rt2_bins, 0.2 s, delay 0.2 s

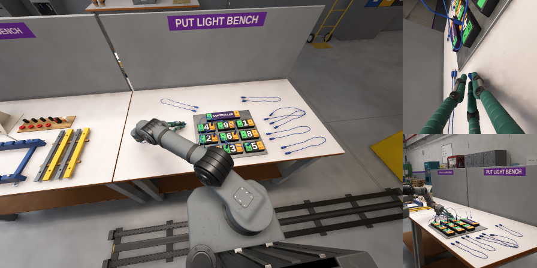R 642 204 15, 47 -76 -44, -85 -26 -46, 16. Base. Head -8 55. Camera 12 159 785, 57 -8 -82, -14 -99 0

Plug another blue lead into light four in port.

0 126 119 159 155 148 133 242 128 128 128 128 128
